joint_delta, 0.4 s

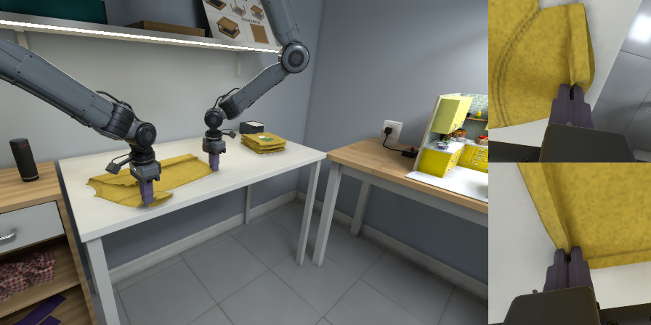R joints -21 28 -45 91 -7 -56 -38, 129 -170 16, -1 0 -100, 100 9 -1, 5. L joints -15 35 -75 93 10 -55 -15, 22 142 23, 0 0 -100, -100 -9 0, 3. Torso joints 785. Base. Camera -649 332 417, 70 -60 -38, -64 -77 5

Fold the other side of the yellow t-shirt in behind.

R491481555519422452516501 L472528582589393438532497 B500500500
